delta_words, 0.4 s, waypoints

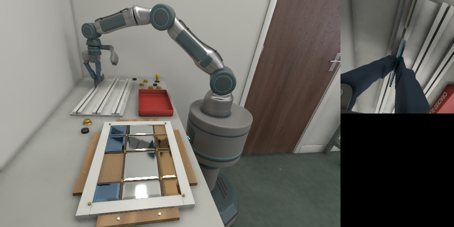R -392 340 987, 0 100 0, 100 0 8, 4. Base. Camera 405, 4 48 88, 100 -8 0

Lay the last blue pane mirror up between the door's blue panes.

R right 3 up 34 near 6 tipaway 0 close 4 B500500500
